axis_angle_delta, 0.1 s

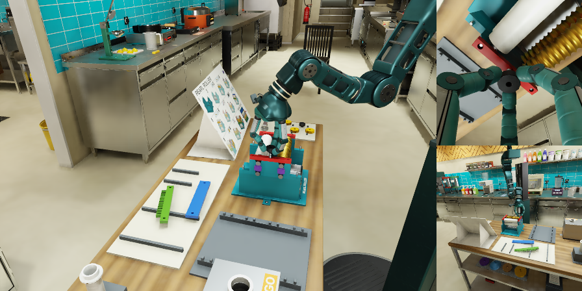R 148 475 178, -2 2 -100, -43 -90 -1, 22, tips 0 -19 152, 16 9 152, -18 10 151. Base. Camera -515 922 603, 81 -35 -47, -41 -91 -3

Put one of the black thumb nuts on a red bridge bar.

position: -0.1 0.1 -0.4; gripper: 0.7; thumb: 0.0 1.0 -0.5; index: -1.4 -0.8 -0.7; middle: 1.1 -0.8 -0.6
base: 0.0 0.0 0.0
